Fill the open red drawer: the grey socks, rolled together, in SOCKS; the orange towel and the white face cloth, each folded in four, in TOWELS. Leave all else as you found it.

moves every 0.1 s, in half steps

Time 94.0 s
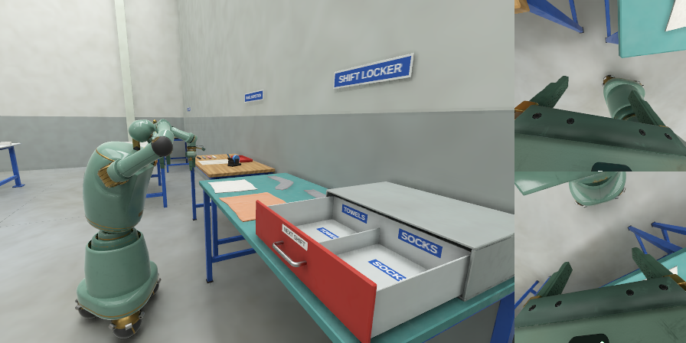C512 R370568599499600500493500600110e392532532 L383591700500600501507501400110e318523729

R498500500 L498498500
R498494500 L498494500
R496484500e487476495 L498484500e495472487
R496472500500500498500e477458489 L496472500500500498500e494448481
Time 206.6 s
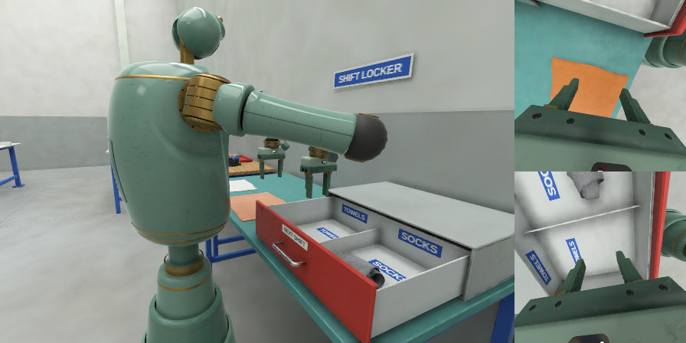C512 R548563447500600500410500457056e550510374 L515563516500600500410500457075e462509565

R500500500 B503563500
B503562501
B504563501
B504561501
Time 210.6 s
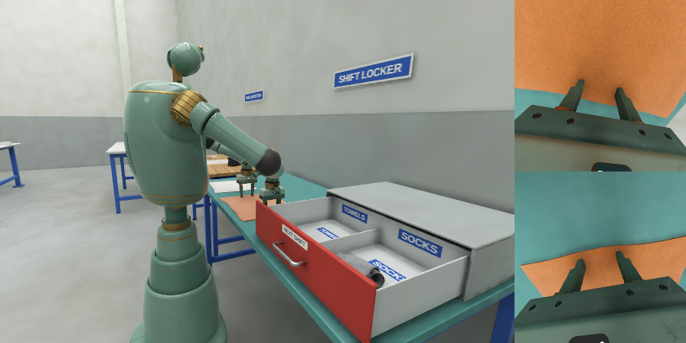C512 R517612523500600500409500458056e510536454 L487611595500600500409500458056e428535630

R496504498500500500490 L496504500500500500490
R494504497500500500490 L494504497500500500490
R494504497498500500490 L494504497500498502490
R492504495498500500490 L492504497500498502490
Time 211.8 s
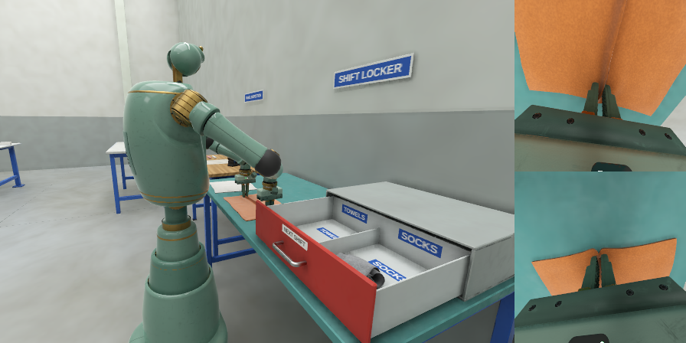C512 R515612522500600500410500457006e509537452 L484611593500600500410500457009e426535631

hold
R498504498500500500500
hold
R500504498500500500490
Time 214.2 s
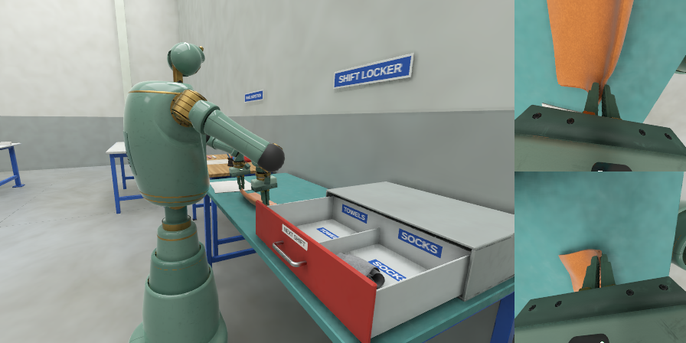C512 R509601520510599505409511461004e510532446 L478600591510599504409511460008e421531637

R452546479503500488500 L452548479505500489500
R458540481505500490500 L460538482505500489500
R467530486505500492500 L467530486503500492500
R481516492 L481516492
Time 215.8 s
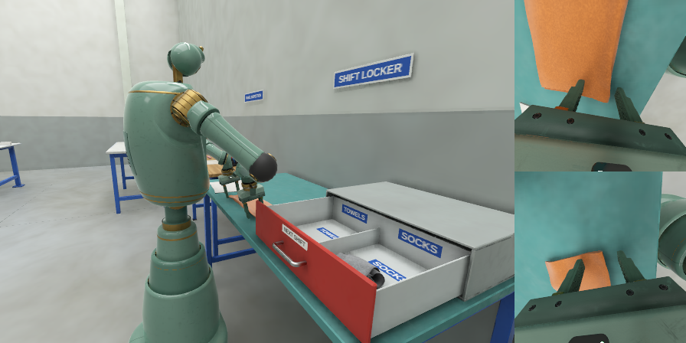C512 R498607515518598508410520461060e505538441 L467607586519598508410520461056e413536636

R492442499 L492442499
R499436506500508500500 L499436508500500502500
R504438517500518502500 L506438519
R507450531502532504500 L508450535499500506500
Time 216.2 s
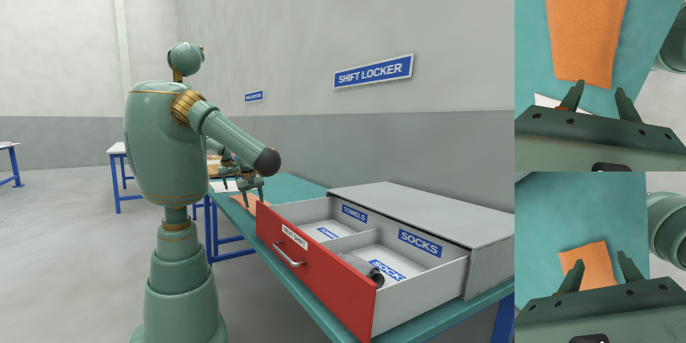C512 R498594516518598507408520467060e509534443 L467594588518598507410520461056e413530640

R503466543501544506500 L509464549499500506500
R503478551503554508500 L508476559497500508500
R500482554503560508500 L507482565497500508500
R500484556503562508500 L507484567497500508500
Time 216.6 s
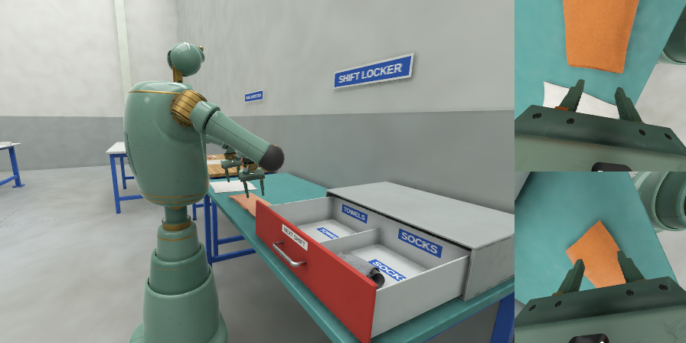C512 R499589527515599503401514504060e512533456 L469588600513599506409514460056e409522645

R500486556503562506500 L507486567497500508500
R500486554505562507500 L505486565497500508500
R500484554505562509500e500496554 L505484563497500506500
R500484556505562509500 L505484565497500506500
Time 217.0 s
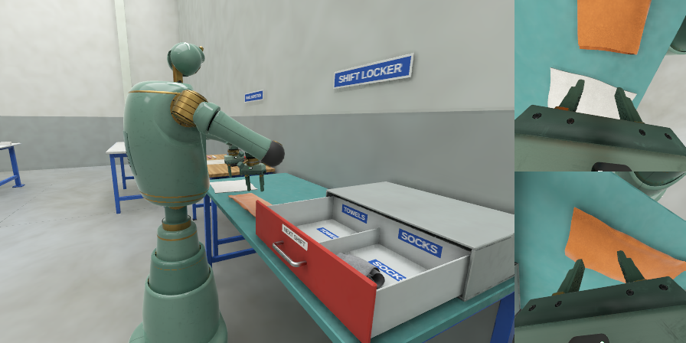C512 R499585539509600499413508549060e513531469 L470585614508600503409508460056e404517647

R500486556505562509500 L505484565497500508500
R500486556505562507500 L507484565497500508500
R500486552503558506500 L507484561497500506500
R501488544503550506500 L504486555499500506500
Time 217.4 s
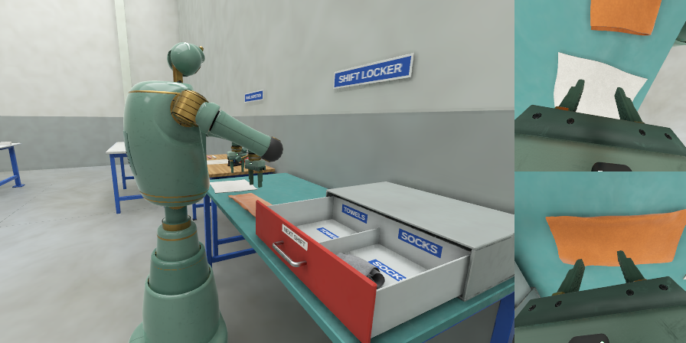C512 R499583551503600498444503583060e513528480 L471582628502600500408502460056e402513649

R500490536504540504500 L503490543500500504500
R498494520504522502500 L502494522500500502500
R499496506
hold
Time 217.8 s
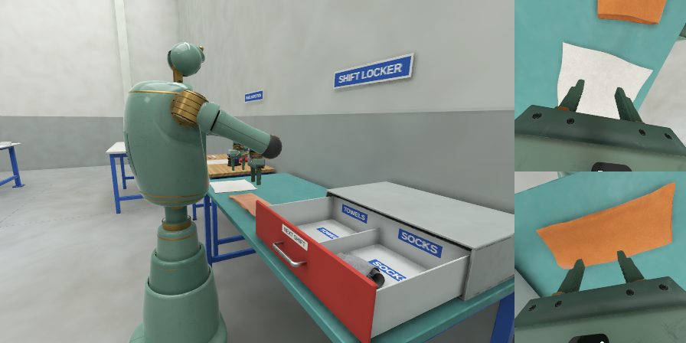C512 R499581556500600500461500592060e513527484 L472580634500600500408500460056e402512649

hold
hold
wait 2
L500500498
hold
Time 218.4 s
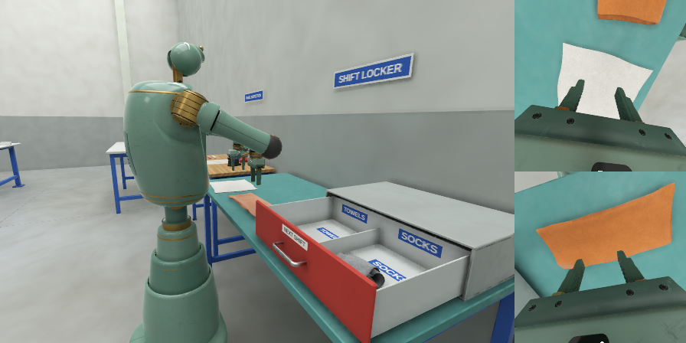C512 R499581556500600500460500592060e513527484 L472580634500600500408500460056e402512649

L500500500
hold
hold
R498526504500498500520
R495556510500494500500
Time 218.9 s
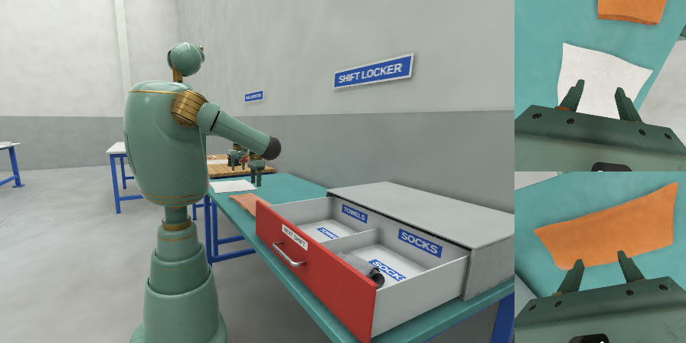C512 R498585556500600500459500591077e512528484 L472580634500600500408500460056e402513649

R491574511500492500500e469550511
R491578511500492500500
R493572509500494500500
R495560506
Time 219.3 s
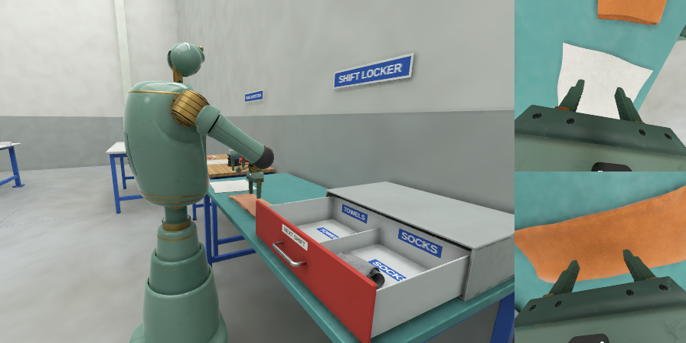C512 R497601559500600499455501589080e506537487 L472580634500600500408500460056e402513649

R498552502
R498546500
R500538498
R498530498
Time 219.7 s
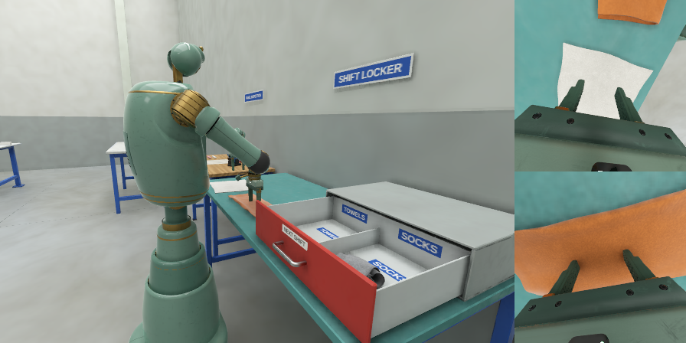C512 R497610559500600499455500589080e502542487 L472580634500600500408500460056e402513649

R500516500
hold
hold
hold
R498506502500500500490
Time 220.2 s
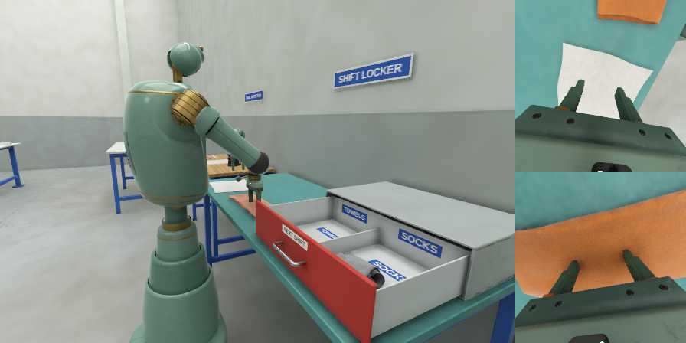C512 R497611559500600500455500589080e501542487 L472580634500600500408500460056e402513649

R498506504500500500490
R496506504500500500490
R496506504500500500490
R496506504500500500490
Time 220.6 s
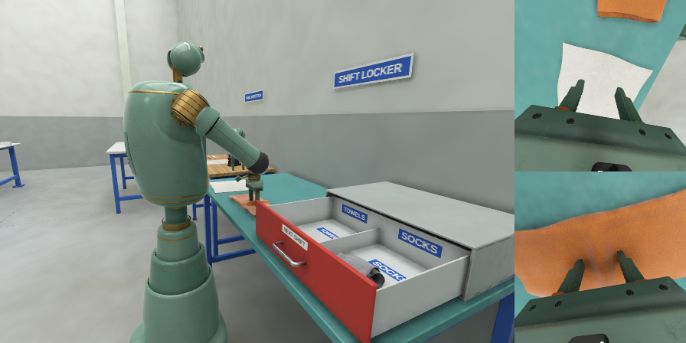C512 R496611560500600500455500589060e501542488 L472580634500600500408500460056e402513649

R496504504498500500490
R496504504498500500490
R498504504500500500490
R498504504500500500490
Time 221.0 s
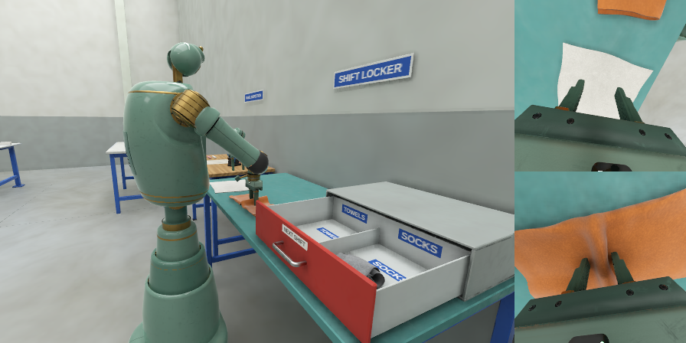C512 R496611561500600500454500589040e501542489 L472580634500600500408500460056e402513649

R496504504500500500490
R495504506500500500490
R496504504500500500490
R498504502500500500490
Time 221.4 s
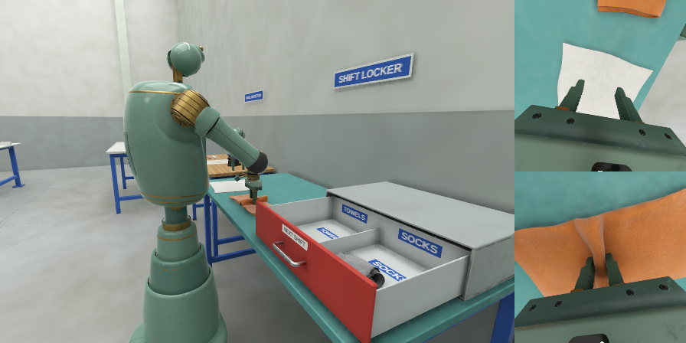C512 R495611562501600500454500589021e500542490 L472580634500600500408500460056e402513649

R498504500500500500490
R498504500500500502490
R498504500500500502492
R498504500500500500493
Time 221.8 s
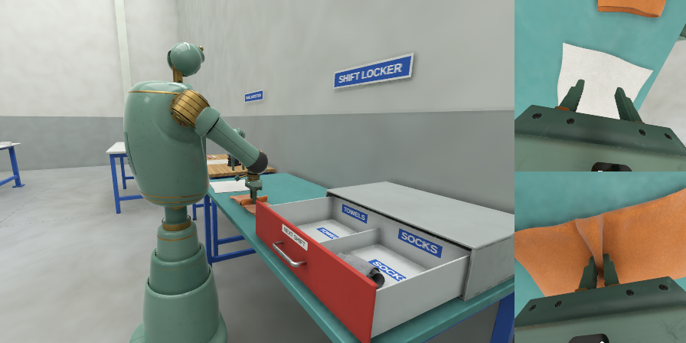C512 R495611562500600500454500589013e500542491 L472580634500600500408500460056e402513649

R498504498500500500494
R498504498500500500494
R500500498500500500494
R500480498500496500500
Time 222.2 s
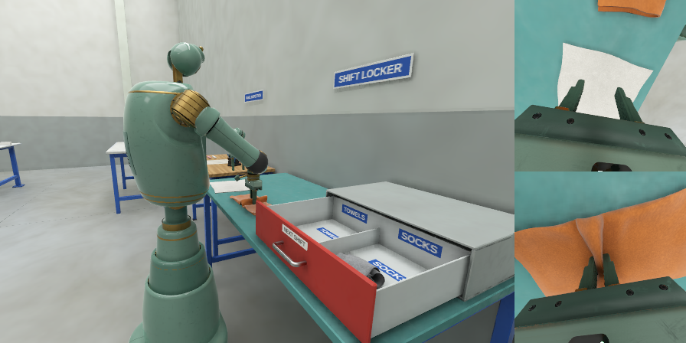C512 R495610562500600500454500589012e500542490 L472580634500600500408500460056e402513649

R500456496500492500500
R501432494498488500500
R503416492498486500500
R503410492498486500500
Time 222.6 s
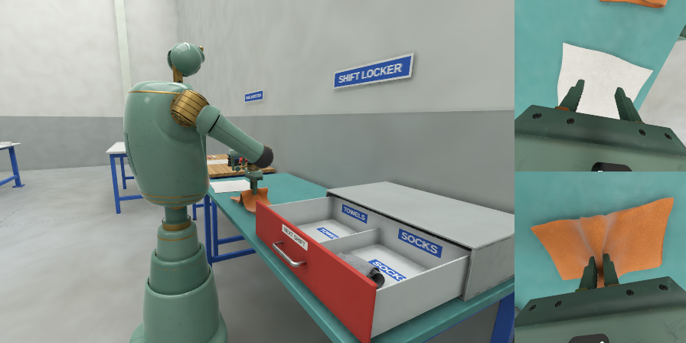C512 R496595561501600501446500584012e505537488 L472580634500600500408500460056e402513649

R503408492498484502500
R505410490498484502500
R507410487498482500500
R517418476498480500500
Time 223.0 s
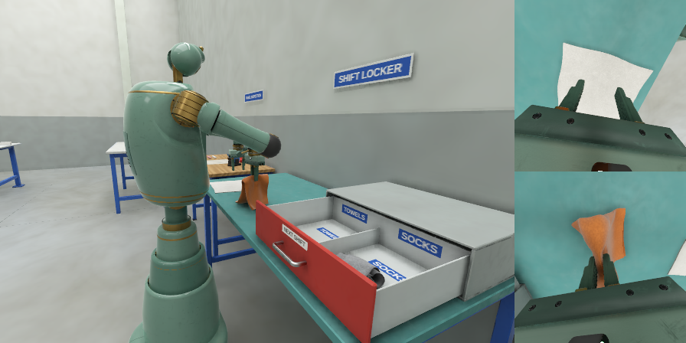C512 R497576558501600500437500577012e512526487 L472580634500600500408500460056e402513649

R528424461500478502500
R540432446500476502500e528464449
R549438435498474500500e525468438
R554442431498472500500
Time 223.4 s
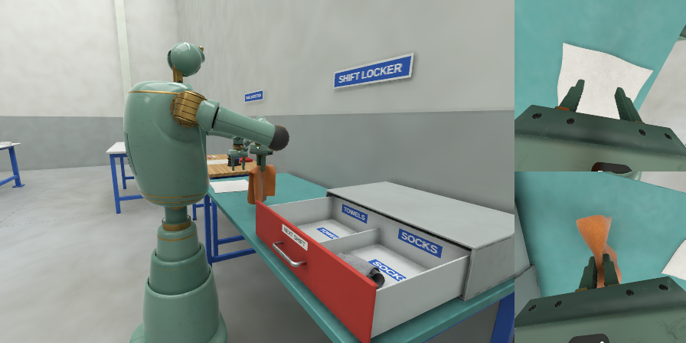C512 R507562547500600501424500565012e518518477 L472580634500600500408500460056e402513649

R556442432498472500500
R554442431498472500500
R554442429498474500500
R556442430498474500500e505470436
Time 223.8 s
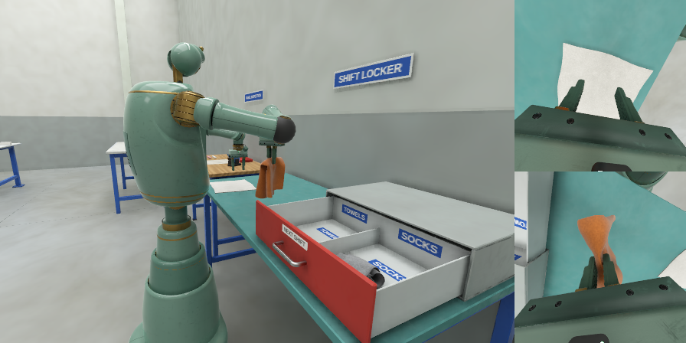C512 R519550532500600501413500549012e522510462 L472580634500600500408500460056e402513649

R554442429498472500500e501474440
R554442429498472500500
R556442430498472500500
R556442430498472500500
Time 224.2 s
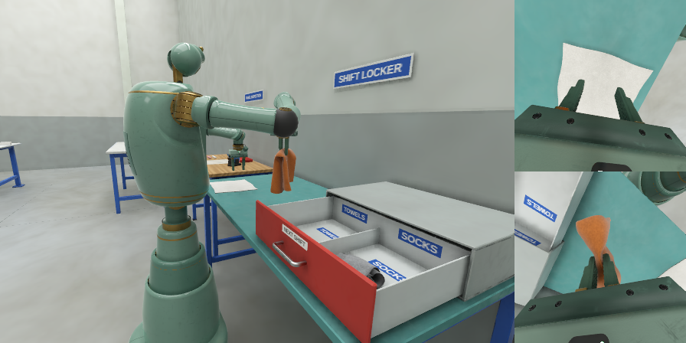C512 R531538517500600500405500530012e521504449 L472580634500600500408500460056e402513649

R554448429498472500500
R556458428500470500500
R558470426500470500500e487480454
R563484422498470500500e485484454
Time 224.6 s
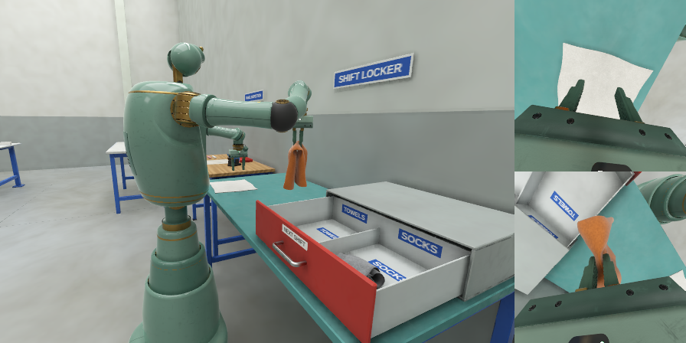C512 R544530502499600500400499509012e519498438 L472580634500600500408500460056e402513649

R563494418498468498500e483496456
R563498418500468498500e484500462
R565498419498468498500e485498468
R565498419498468498500e490506481
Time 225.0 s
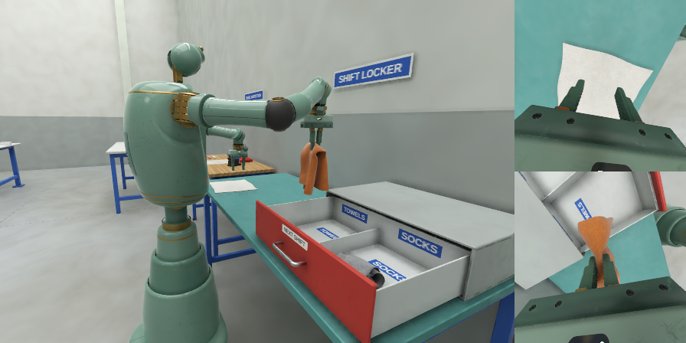C512 R558530484500600500401500485011e516498430 L472580634500600500408500460056e402513649

R563498420498468498500
R561504424500470500500
R556510430498472498500e498504496
R542518446498478498500
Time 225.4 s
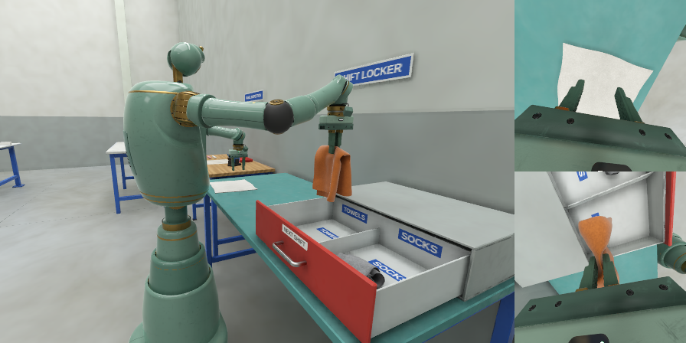C512 R570532469500600500406500465011e515499428 L472580634500600500408500460056e402513649

R528522465498484498500
R512516483
R502504496
hold
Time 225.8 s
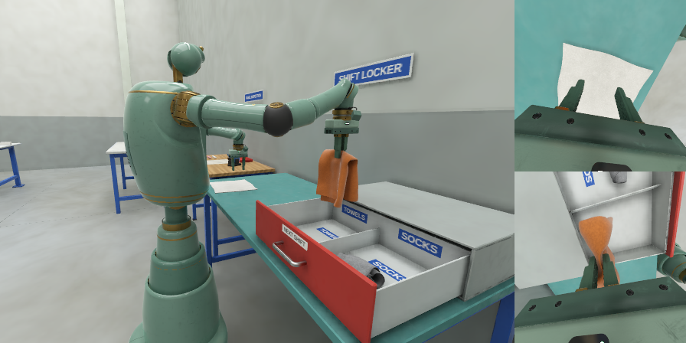C512 R573534465500600500408500461011e514501428 L472580634500600500408500460056e402513649

hold
hold
hold
R500500500500498500500
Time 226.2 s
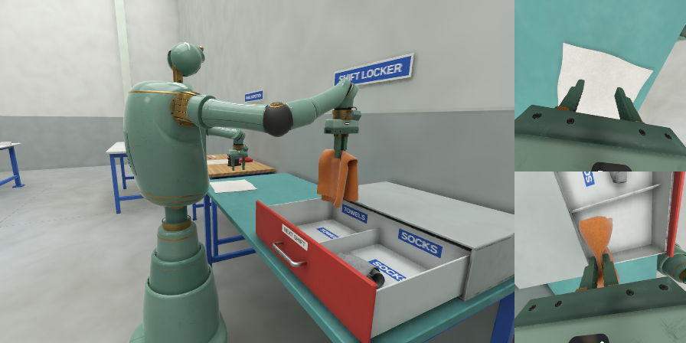C512 R573534466500600500408500461011e514501428 L472580634500600500408500460056e402513649

hold
hold
R498498500
hold
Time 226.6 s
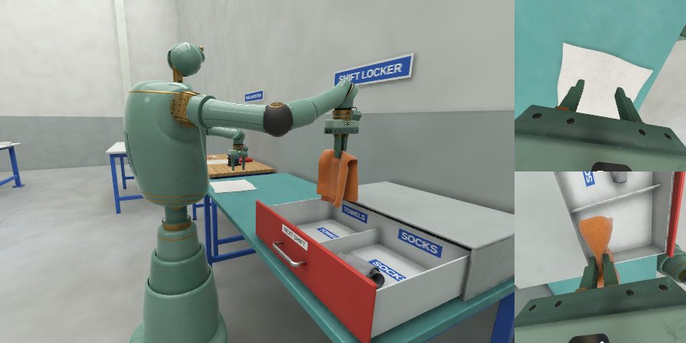C512 R573535466500600499408500460011e514501428 L472580634500600500408500460056e402513649

hold
hold
hold
hold
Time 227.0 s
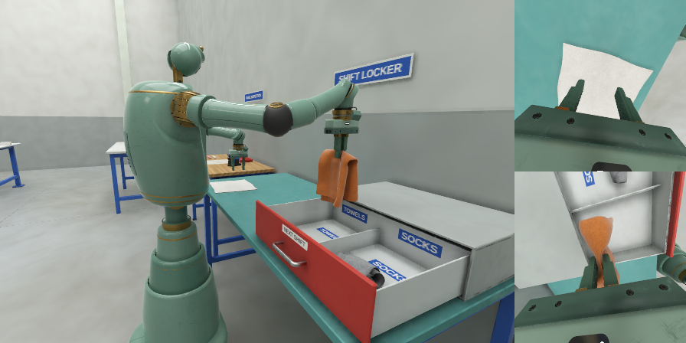C512 R573534466500600499408500460011e514501428 L472580634500600500408500460056e402513649

hold
hold
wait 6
R502502500
R510524505502498496500
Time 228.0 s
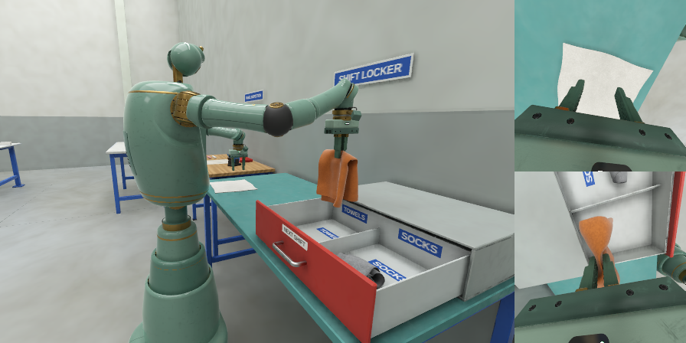C512 R573535466500600499408500461011e515501429 L472580634500600500408500460056e402513649

R519548512503498494500
R528570517503498490500
R534584520505500489500
R536584522505500489500
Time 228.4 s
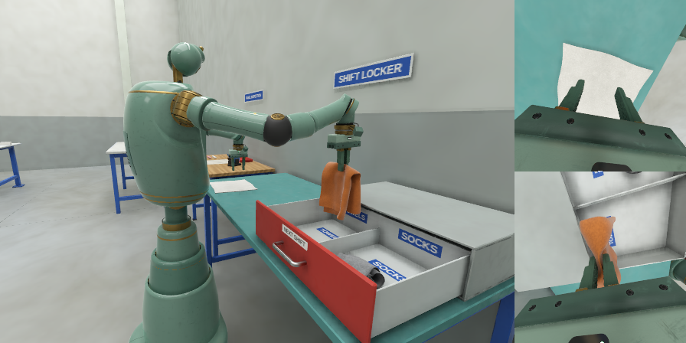C512 R579549469505600502408505460011e515510432 L472580634500600500408500460056e402513649

R536578518503498488500
R534570516503498488500
R527562511503500488500
R504556502503500490500
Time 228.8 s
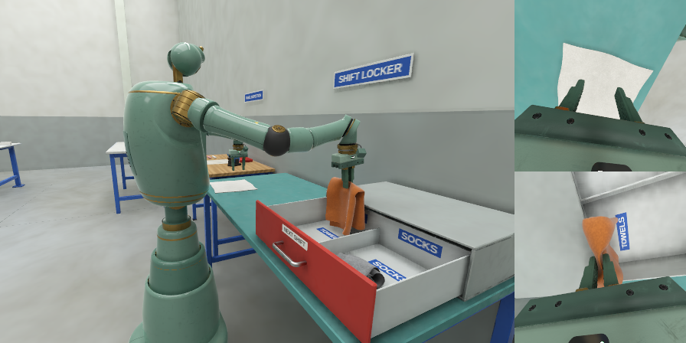C512 R586565473511599505409512460011e515518438 L472580634500600500408500460056e402513649

R481550492
R458546481
R444546474
R435550473500500502500
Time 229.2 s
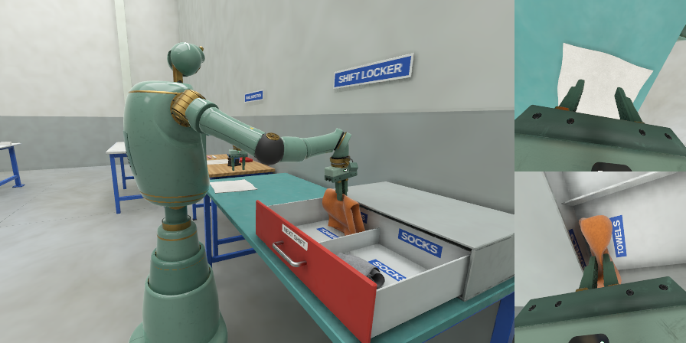C512 R578576469514599505409515460011e508523428 L472580634500600500408500460056e402513649

R433552473500500504500
R431554470500500504500
R431554470499500506500
R433550471499498506500
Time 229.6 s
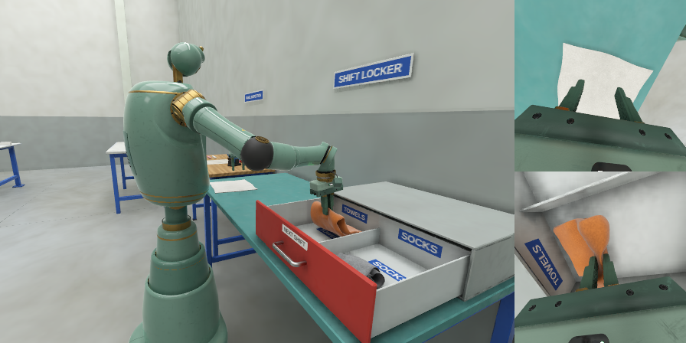C512 R563588463511599505409512461011e500524417 L472580634500600500408500460056e402513649

R435548471498498504500
R437544473498500504500
R440538475497500506500
R442534476
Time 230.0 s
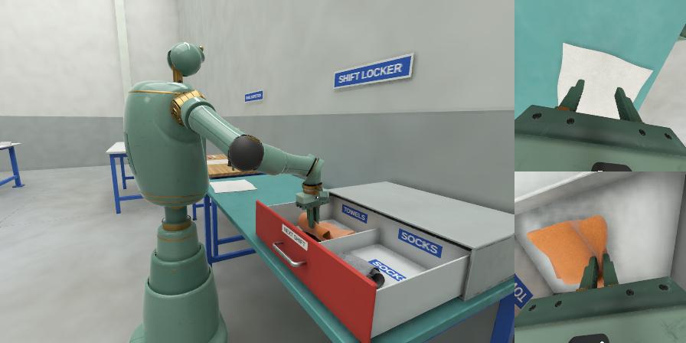C512 R550597457508600503409509460011e493522409 L472580634500600500408500460056e402513649

R444532476499500506500
R450526478499500506500
R462520482
R479512490
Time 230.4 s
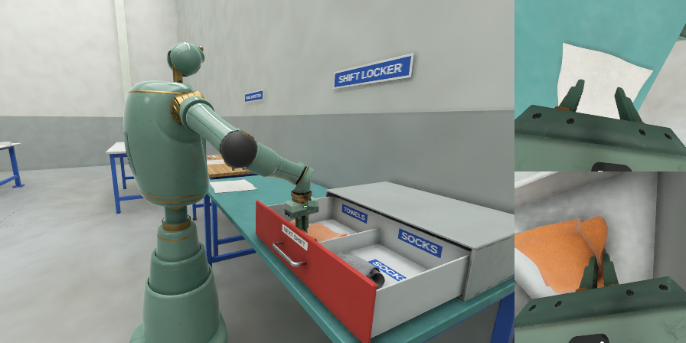C512 R539603453506600503408506460011e489519404 L472580634500600500408500460056e402513649

R492504497498500502500
hold
R500500500500500502500
R498500500
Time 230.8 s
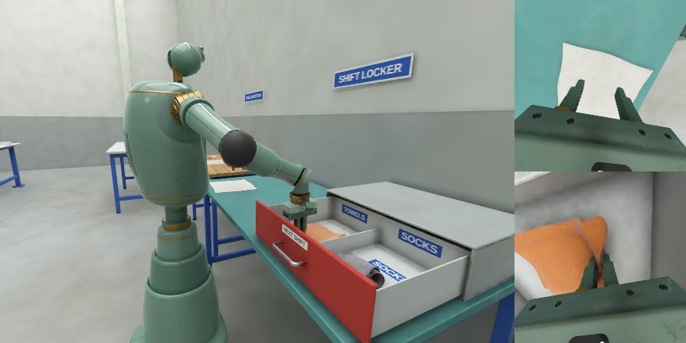C512 R539604452505600502408505460011e488519404 L472580634500600500408500460056e402513649

hold
R498500500500500500535
hold
hold
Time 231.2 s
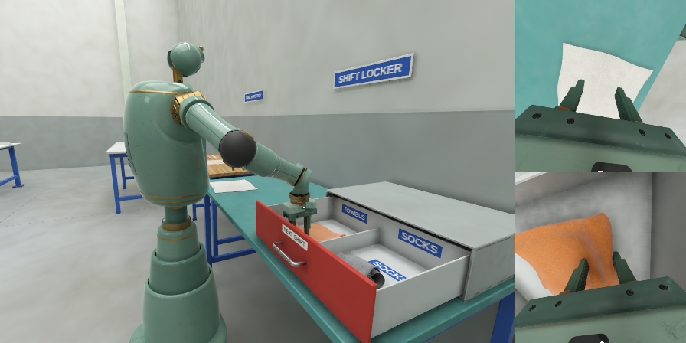C512 R538604452505600502408505460046e488519404 L472580634500600500408500460056e402513649

hold
R500496500 L498502498
R498482498 L493518491500502500500
R496464498 L488534483500504500500
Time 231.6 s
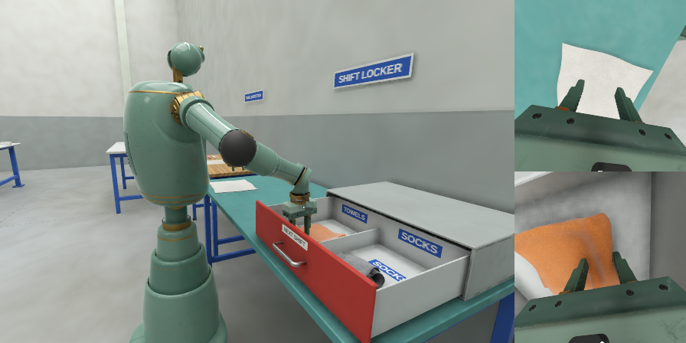C512 R538602452505600502408505460046e488518404 L471582633500600500408500461056e402513649

R498442500500500502500 L486538478500504500500
R502422502 L486532480500504500500
R508406503498500504500 L491520489
R510400505497500506500
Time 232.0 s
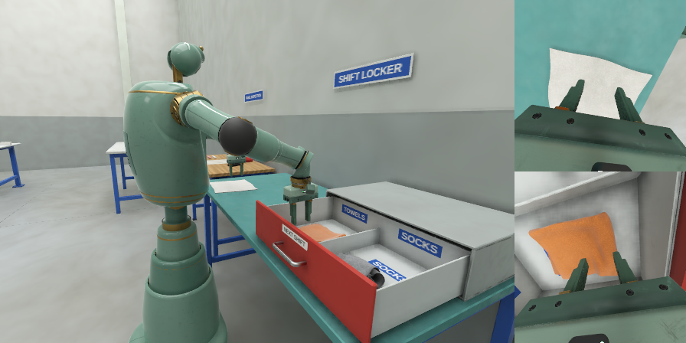C512 R539587452504600501408504460046e489510401 L469589630500600500407500463056e401516648

R508402515497500506500
R503414526
R489440549500500504500
R476468572
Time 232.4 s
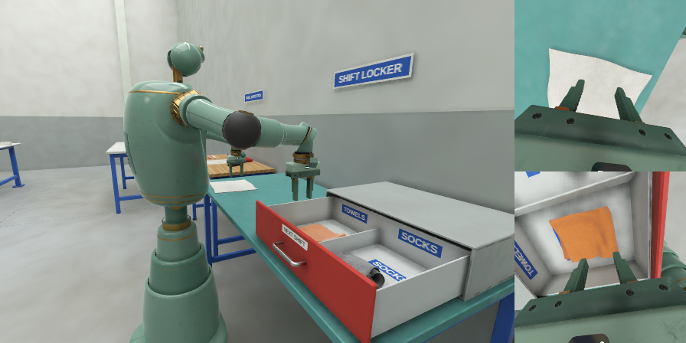C512 R539569458501600500408501460046e492508403 L469589629500600500407500463056e401516648

R466490591500502502500 L500500500
R459500600
R457504602
R457504602
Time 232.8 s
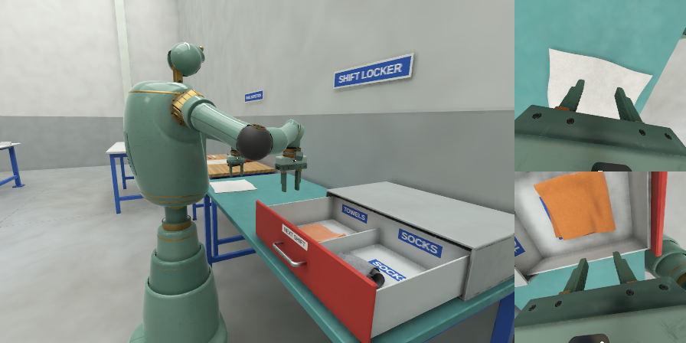C512 R531568479500600500408500461046e500517413 L469589629500600500407500463056e401516648

R457506604
R457506602500502500500
R457510600
R459514600e529534588
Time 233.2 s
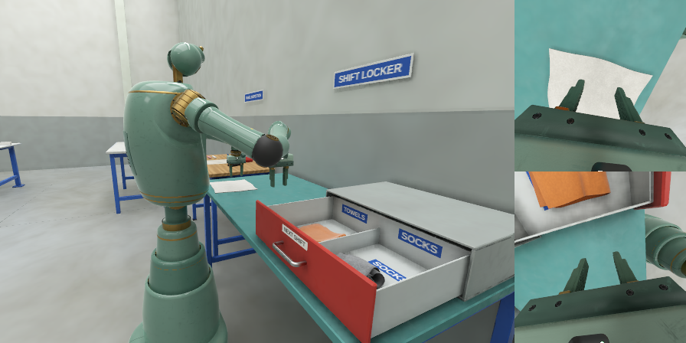C512 R522570501500600499408500462046e509524430 L469589629500600500407500463056e401516648

R459520600e522536593
R457524598e516532592
R457524598502502500500e510530594
R459524598e502528595
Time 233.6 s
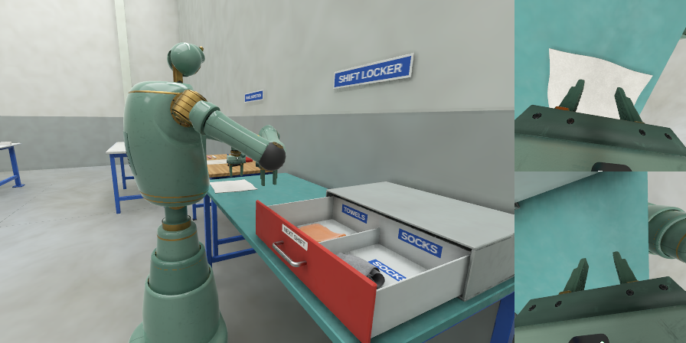C512 R512575522500600499407500462046e512531451 L469589629500600500407500463056e401516648

R459524598e496524596
R459524600e487522597
R459524600e479522598
R459524598e474520596
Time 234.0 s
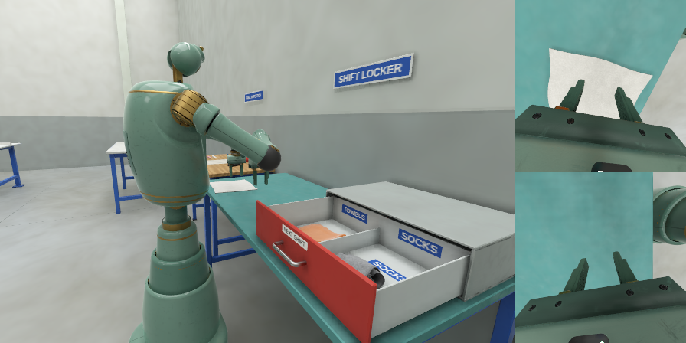C512 R504580544500600499407500463046e510536473 L469589630500600500407500463056e401516648

R457526598e468518595
R459526598502502500500e460514592
R459524596e452510591
R460524594
